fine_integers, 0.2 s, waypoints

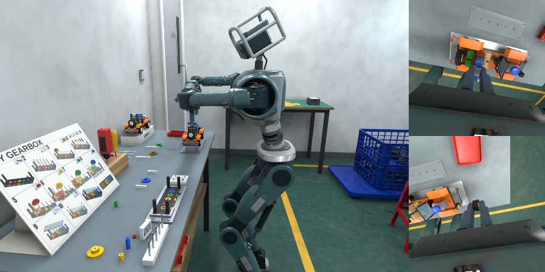R 394 -402 967, 0 -1 -100, 1 -100 1, 14. L 382 -157 956, 0 0 -100, 1 -100 0, 13. Base. Camera 120 1315 1298, 12 -95 -27, -99 -13 -1
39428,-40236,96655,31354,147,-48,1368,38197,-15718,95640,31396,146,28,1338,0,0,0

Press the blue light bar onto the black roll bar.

39426,-40230,96664,31354,149,-47,25,38203,-15713,95053,31394,146,36,42,-5,19,1
